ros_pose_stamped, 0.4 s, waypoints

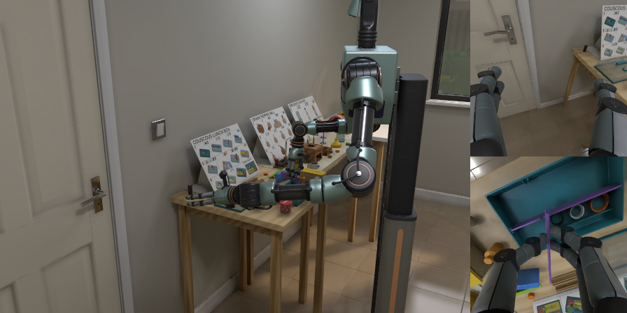R 319 -340 937, 6 6 -100, 62 78 9, 0, tips 0 -8 145, 12 7 146, -12 6 146. L 560 312 1082, 75 -58 -32, -62 -78 -4, 126, tips 0 75 145, 12 -74 147, -12 -74 147. Base. Camera 161 1643 1661, 21 -93 -30, -98 -22 -1
right_pose: {position: {x: 0.3186, y: -0.3395, z: 0.9374}, orientation: {x: 0.329, y: 0.943, z: 0.039, w: 0.019}}
right_gripper: {position: 0.0000}
right_thumb: {thumb_x: 0.0000, thumb_y: -0.0079, thumb_z: 0.1445}
right_index: {index_x: 0.0115, index_y: 0.0066, index_z: 0.1460}
right_middle: {middle_x: -0.0115, middle_y: 0.0062, middle_z: 0.1463}
left_pose: {position: {x: 0.5599, y: 0.3122, z: 1.0821}, orientation: {x: 0.764, y: -0.277, z: 0.556, w: 0.177}}
left_gripper: {position: 0.1261}
left_thumb: {thumb_x: 0.0000, thumb_y: 0.0751, thumb_z: 0.1454}
left_index: {index_x: 0.0115, index_y: -0.0741, index_z: 0.1465}
left_middle: {middle_x: -0.0115, middle_y: -0.0741, middle_z: 0.1465}
base: {forward: 0.0000, left: 0.0000, turn_left: 0.000}

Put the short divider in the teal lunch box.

right_pose: {position: {x: 0.2758, y: -0.3277, z: 0.9268}, orientation: {x: 0.178, y: 0.983, z: 0.047, w: 0.008}}
right_thumb: {thumb_x: 0.0000, thumb_y: 0.0115, thumb_z: 0.1340}
right_index: {index_x: 0.0115, index_y: -0.0080, index_z: 0.1393}
right_middle: {middle_x: -0.0115, middle_y: -0.0089, middle_z: 0.1387}
left_pose: {position: {x: 0.5596, y: 0.3123, z: 1.0822}, orientation: {x: 0.764, y: -0.277, z: 0.556, w: 0.176}}
base: {forward: 0.0000, left: 0.0001, turn_left: 0.000}
